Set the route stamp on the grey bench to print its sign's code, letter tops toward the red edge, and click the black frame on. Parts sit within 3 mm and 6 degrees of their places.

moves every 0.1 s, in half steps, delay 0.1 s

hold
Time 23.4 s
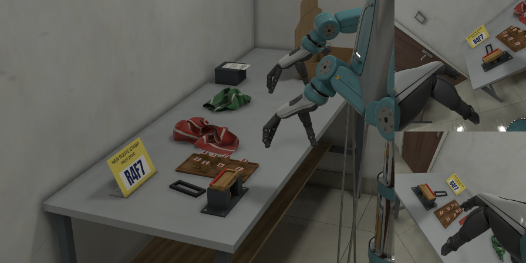C523 R563670730500600500402500517096t515488623i521606624m504606625e657606726 L552674641500600500598500483096t515512623i521394624m504394625e600630567

hold
hold
Re501506501 Le500508500
hold
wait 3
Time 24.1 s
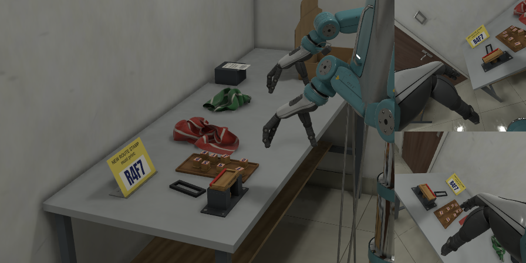C523 R563670730500600500402500517096t515488623i521606624m504606625e658606726 L552674641500600500598500483096t515512623i521394624m504394625e600631567

hold
Ri499500500m500493500
Ri497500500m500467494
Ri495500500m501444473
Ri495500500m502448456
Rm502470460
Rm501491476
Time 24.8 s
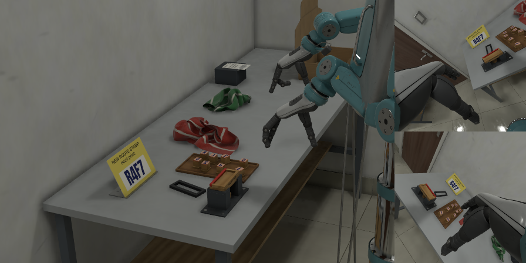C523 R563670730500600500402500517073t515488623i516605624m506546586e657606726 L552674641500600500598500483096t515512623i521394624m504394625e600631567

Rm500497492
Rm500499494
hold
hold
hold
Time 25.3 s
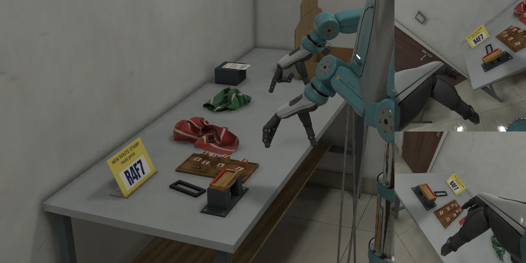C523 R563670730500600500402500517072t515488623i515605624m506543574e657606726 L552674641500600500598500483096t515512623i521394624m504394625e600631567

Le491500497
Le473500491
Le454496487
Le450494486
hold
hold
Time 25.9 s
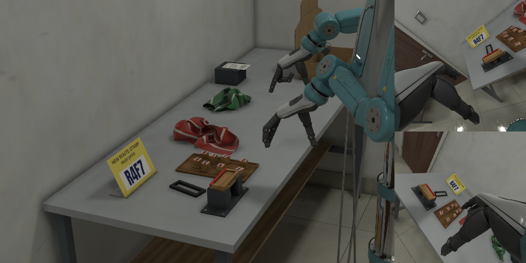C523 R563670730500600500402500517072t515488623i515605624m506543574e658607726 L551674641500600500598500483096t515512623i521394624m504394625e591630564

hold
hold
B500495506
B499484518
B498471532
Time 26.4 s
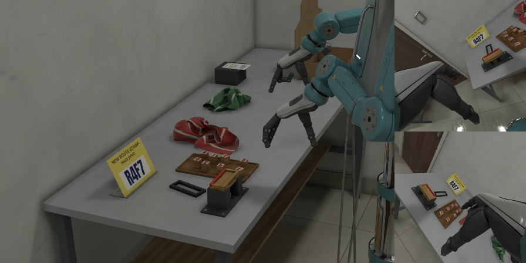C523 R562670730500600500401500516072t515488623i515605624m506543574e656607730 L552674641500600500599500484096t515512623i521394624m504394625e593630566

B497459545
B497449556
B498442564
B498439568
B498438569
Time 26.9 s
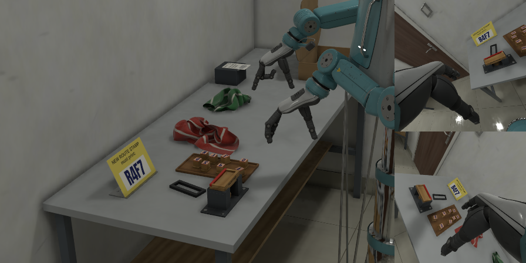C523 R546670742500600500400500496072t515488623i515605624m506543574e636607763 L554674653500600500600500504096t515512623i521394624m504394625e610630590

B498440567
B499445562
B499453554
B498463543
B498474529
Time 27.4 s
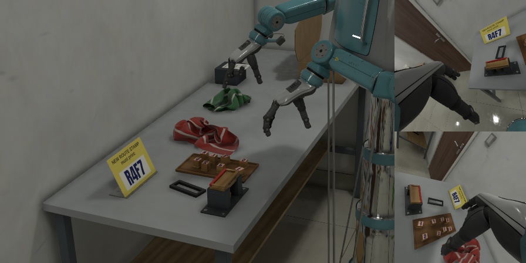C523 R524670752500600500404500473072t515488623i515605624m506543574e609607791 L552674667500600500596500527096t515512623i521394624m504394625e622630616

B499487514
hold
hold
hold
hold
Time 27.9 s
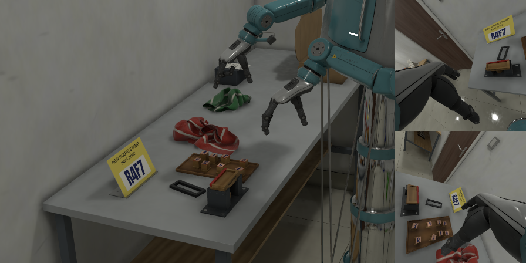C523 R520670752500600500405500469072t515488623i515605624m506543574e605607793 L552674668500600500595500531096t515512623i521394624m504394625e622630619

hold
hold
hold
hold
hold
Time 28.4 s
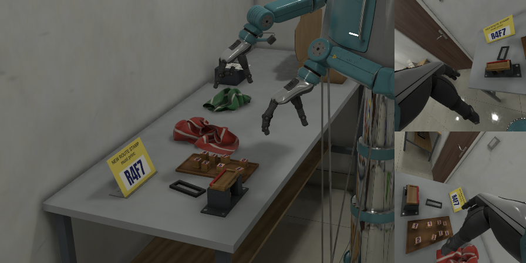C523 R520670752500600500405500469072t515488623i515605624m506543574e605607794 L552674669500600500595500531096t515512623i521394624m504394625e622630620

hold
hold
R489498506500492500500t500503501i500492502 L489500474
R479498512500482500500t500508502i500486502 L476500449
R468496517500472500500t500511501i500484501 L464500426
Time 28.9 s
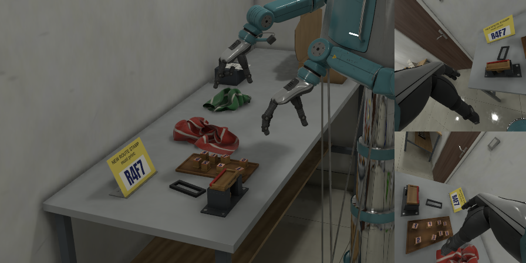C523 R519670753500600500406500465068t515489623i515601625m506543574e602604796 L550674665500600500595500531096t515512623i521394624m504394625e622630616

R461496522500466500500t500511501i500488500 L460500412
R457494523500464500500t500510500i500490500 L459500404
R458496525500466500500t500510500i500488500 L460500402e490482434
R458494527500466500500t500510500i500488500 L470500398e495478430
R457494529500466500500t500510500i500489500 L477500396
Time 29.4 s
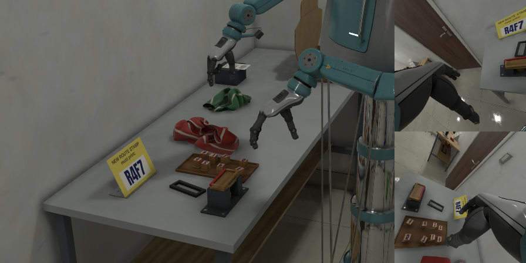C523 R508669759500600501421500439041t515505625i515580626m506543574e582588804 L540674641500600500595500531096t515512623i521394624m504394625e620626599

R458494527500466500500t500509500i500495500 L485500395
R460494524497464499500t500509500i500496500 L492500395
R461494522497464499500t500509500 L496500396
R462496519500466500500t500503499i500492499 L494500396
R468496517501472502500t501519496i502478494m500500498 L492500397e512464443
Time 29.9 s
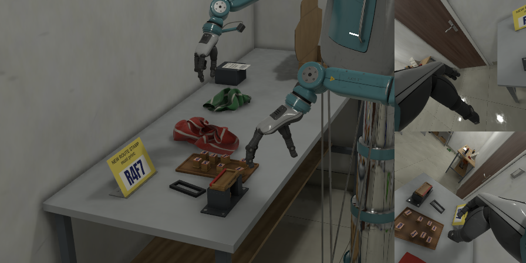C523 R497668766501600499444500417024t515519625i516572626m506543574e572594798 L537674614500600500595500531096t515512623i521394624m504394625e625619583

R475496515501478502500t500503500i499500500m500501500 L494500401e509464446
R486498509500488500500i499507501 L496500415
Rm500500501 L499500435
L498498463
hold
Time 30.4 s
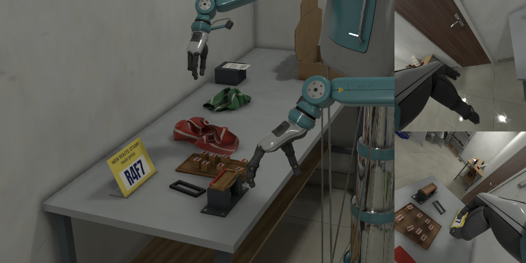C523 R493667768500600499455499410019t515523625i515571625m506544574e567595795 L536674591500600500595500531096t515512623i521394624m504394625e627612573

hold
hold
hold
R500504500
R500508500e501514496 Le501504496
R500514500e502522495 Le500510494
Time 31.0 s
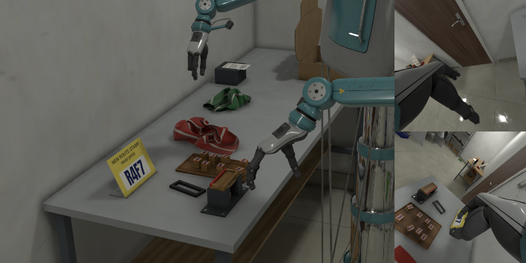C523 R493668769500600500455500411020t515523625i515571625m506543574e567596794 L536674591500600500595500531096t515512623i521394624m504394625e626612573

R500518500e503526497 Le500514494
R499520498e501528497 L500498500e499516492
R499524498e501530497 Le499518492
R500530500e501534497 Le499520490
R501532502e501538497 Le499522490
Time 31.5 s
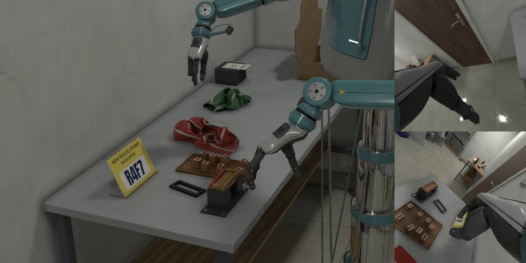C523 R493673768500600499455500411020t515523625i515571625m506543574e568604794 L536674591500600500595500531096t515512623i521394624m504394625e627617571

R500536500e501540497 Le498524488
R500538500e501542497 Le498526488
R500540500e501546497 L500498500e496528489
R500542500e501548497 Le496530489
R500544500e501548497 Le494530487
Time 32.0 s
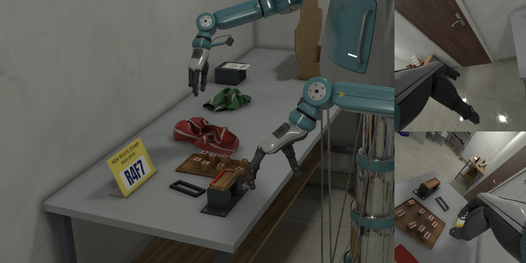C523 R493683769500600499455500411020t515523625i515571625m506543574e568616793 L536674591500600500595500531096t515512623i521394624m504394625e626624568

R500544500e501548497 Le494530487
R500544500e501548497 Le494530489
R500546500e501548496 Le492530490
R500546500e501548496 Le490530491
R500544500e499546496 Le490530491
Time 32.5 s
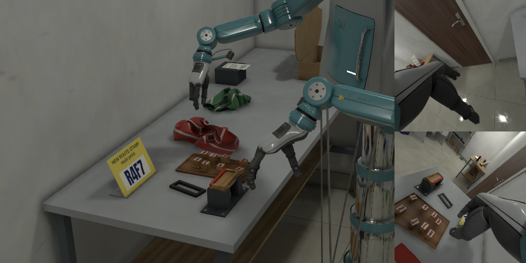C523 R493696769500600499455500411020t515523625i515571625m506543574e568629792 L536674591500600500595500531096t515512623i521394624m504394625e624632565

R500544500e499546498 Le490528491
R500542500e499546498 Le490528489
R500540500e500546500 Le489530491
R500538500e501544502 Le487532492
R500536500e501542502 L500502500e487532492
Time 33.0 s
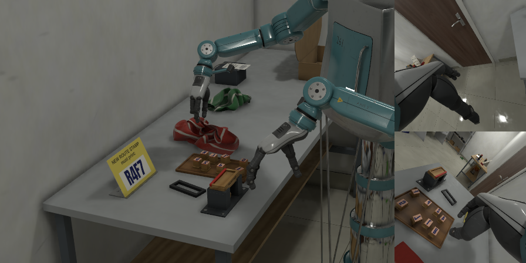C523 R493707769500600499455500411020t515523625i515571625m506543574e569641791 L536674591500600500595500531096t515512623i521394624m504394625e622640562

R500532500e501540502 Le487528492
R500528500e501534502 Le489524493
R500524500e500528500 Le490518495
R500520500e499524498 Le492514496
R500518500e501520497 Le492512496
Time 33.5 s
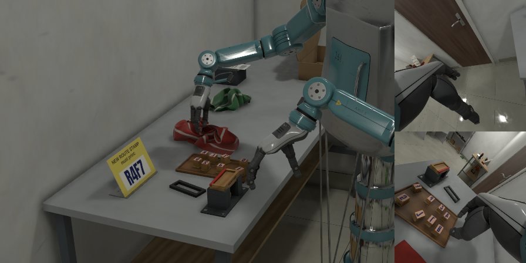C523 R493715769500600500455500411020t515523625i515571625m506543574e569650792 L536674591500600500595500531096t515512623i521394624m504394625e619646561

R500514500e501516497 L498502501
R500508500e501512497
R500504500e501508497 L500502500
hold
hold
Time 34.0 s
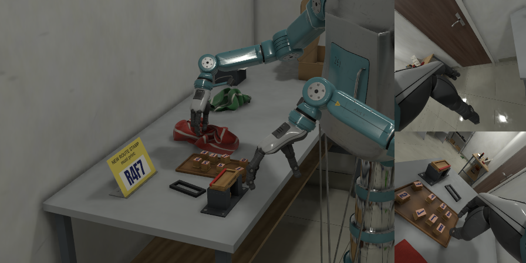C523 R493717769500600500455500411020t515523625i515571625m506543574e569653791 L535674591500600500595500531096t515512623i521394624m504394625e618647560

hold
R499480498
R499466498502500499500
R502498499
R501542497
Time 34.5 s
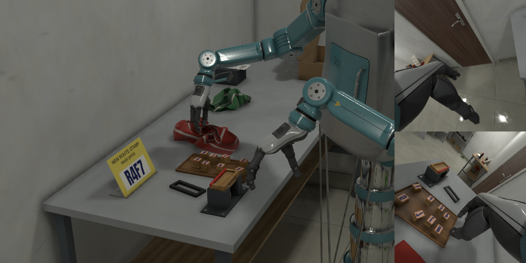C523 R493714769500600501455501411020t515523625i515571625m506543574e570651793 L536674591500600500595500531096t515512623i521394624m504394625e618647560

R501556496
R499546498
R500530500
R500520500
R500512500
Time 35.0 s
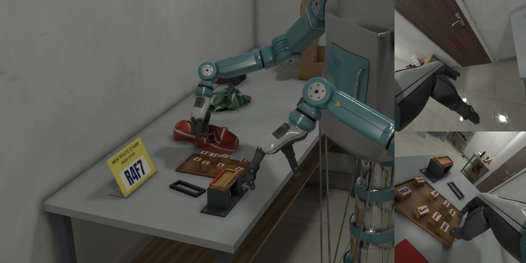C523 R493724768500600500455500411020t515523625i515571625m506543574e568655788 L536674591500600500595500531096t515512623i521394624m504394625e618647560

R500508500
hold
R500502500
hold
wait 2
R506520498
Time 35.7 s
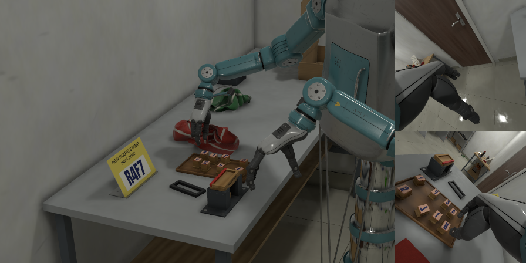C523 R493725768500600500455501411020t515523625i515571625m506543574e568656787 L535674591500600500595500531096t515512623i521394624m504394625e618647560

R510542499
R509552497
R506548498
R502538499
R500528500
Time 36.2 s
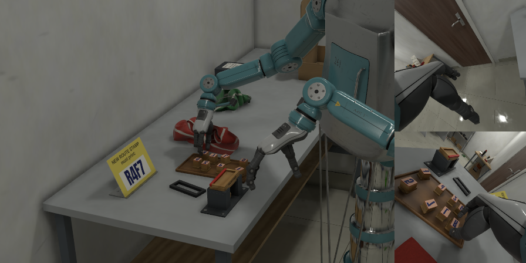C523 R495737767501600500455500411020t515523625i515571625m506543574e566660782 L535674591500600500595500531096t515512623i521394624m504394625e618647560

R500514500
hold
hold
R500500500500502500500
hold
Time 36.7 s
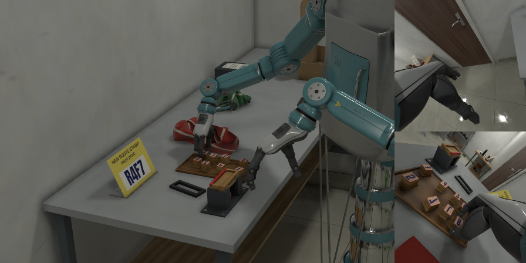C523 R495739767500600500455500411020t515523625i515571625m506543574e565660781 L535674591500600500595500531096t515512623i521394624m504394625e618647560

R500500500
Rt500505500i500497500
Rt500507500i500495500
hold
Rt500506500i500495500
Rt500505500i500495500
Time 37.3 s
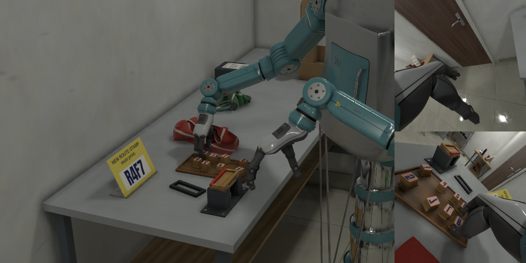C523 R495739767500600500455500411012t515529625i515567625m506543574e566660781 L535674591500600500595500531096t515512623i521394624m504394625e618647560

Rt500502500i500497500
Rt500505498i501495498
Rt500510497i501491497m500500497
Rt501514495i502487496
Rt501513496m500500497
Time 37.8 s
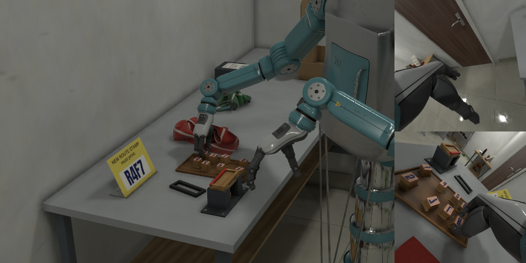C523 R495739768500600500455500411008t515531624i515565625m506543572e566660781 L535674591500600500595500531096t515512623i521394624m504394625e618647560

Rm500500497
Rm500500497
Rm500500497
R500496500
R500474500m500500497
